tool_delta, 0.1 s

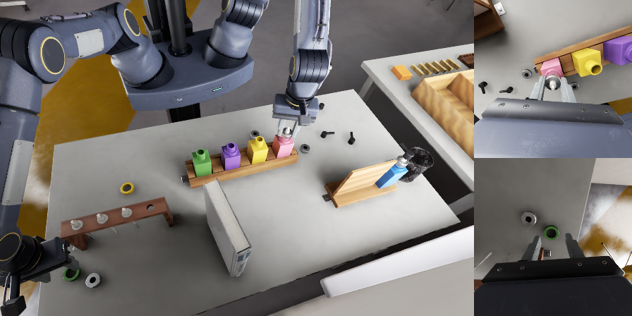R -368 641 109, 0 100 0, -90 0 -43, 50. L 177 563 477, 0 100 0, -99 0 11, 30. Base. Camera 693, 4 83 56, 100 -5 0

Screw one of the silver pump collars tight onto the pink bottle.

R500500500 L500500501500500559492 B500500500
